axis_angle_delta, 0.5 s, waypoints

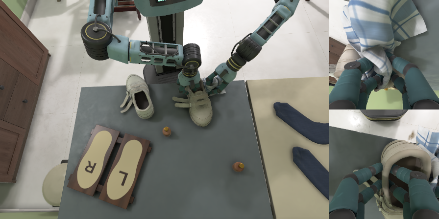R 430 -16 53, 0 0 -100, 2 100 0, 1, tips 18 -8 129, 19 9 130, -19 6 130, -19 -8 130. L 454 81 51, 14 -56 -82, 88 45 -16, 0, tips 20 4 132, 19 -10 133, -19 -1 129, -19 11 134. Base. Camera 818 -168 795, -39 4 -92, 23 97 -6

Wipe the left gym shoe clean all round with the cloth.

right position: -0.1 -0.1 -0.2; rotation: 0.16 0.96 0.21 0.1; gripper: 0.0; thumb: 0.0 2.0 -1.1; index: 0.0 -3.4 -2.4; middle: 0.0 -3.6 -2.8; ring: 0.0 3.4 -2.4
left position: -3.4 -0.1 -0.2; rotation: 0.62 0.48 -0.62 0.1; thumb: -0.2 -2.2 -1.3; index: 0.0 3.3 -2.1; middle: 0.0 2.3 -1.5; ring: 0.0 -3.5 -2.2
base: 0.0 0.0 0.0
